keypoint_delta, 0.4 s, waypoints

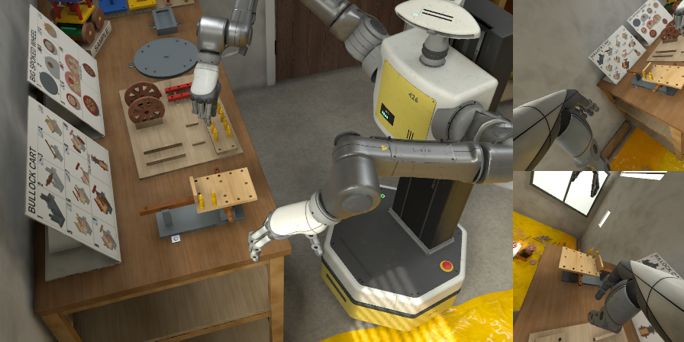R -160 992 1100, -1 100 -4, -27 -4 -96, 11, tips 15 31 134, 16 71 135, 7 47 80, -11 43 71. L 33 880 591, 0 100 0, 100 0 -5, 104, tips 9 10 133, 25 -112 135, 7 -113 135, -11 -113 131. Base. Camera 1174, -3 74 67, 100 3 0

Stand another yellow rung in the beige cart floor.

R496574572498500493501500502t500500500i500500500m500499499r500500500 L500500501 B500500500
